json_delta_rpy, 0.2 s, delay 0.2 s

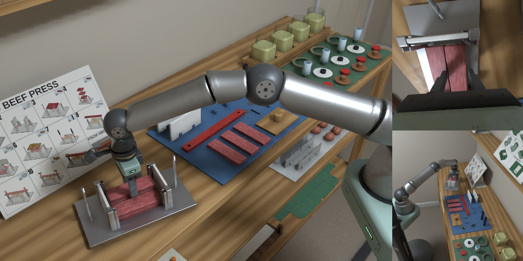R 739 -109 66, -1 0 -100, 37 -93 0, 50. Base. Camera 624 676 892, -7 -77 -63, -99 10 -1

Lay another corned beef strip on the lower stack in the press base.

{"arm": {"position": {"x": -13.0, "y": -7.1, "z": 41.1}, "rotation": {"roll": 0.0, "pitch": -0.1, "yaw": -7.2}, "grip": 0.50}}
